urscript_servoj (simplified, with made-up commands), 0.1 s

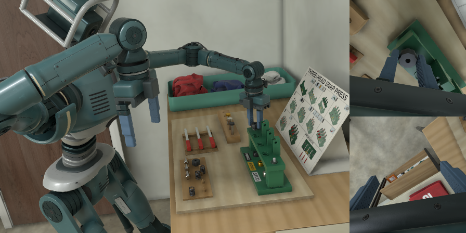R joints 129 57 -100 108 -62 105 -127, 384 -260 410, 0 0 -100, 0 100 0, 110. L joints 78 59 -85 86 84 -84 -93, 497 366 139, 0 0 -100, 87 -50 0, 32. Torso joints 422. Base. Camera 763 -889 735, -40 83 -39, 92 38 -12
right: servoj([2.2531, 0.9962, -1.7470, 1.8863, -1.0899, 1.8334, -2.2195])
right: rq_move(0)
left: servoj([1.3555, 1.0292, -1.4843, 1.5003, 1.4716, -1.4647, -1.6225])
left: rq_move(180)
set_torso([0.422])
set_base([0.000, 0.000, 0.0000])

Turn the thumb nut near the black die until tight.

left: servoj([1.3565, 1.0300, -1.4838, 1.5008, 1.4713, -1.4652, -1.6352])
left: rq_move(158)
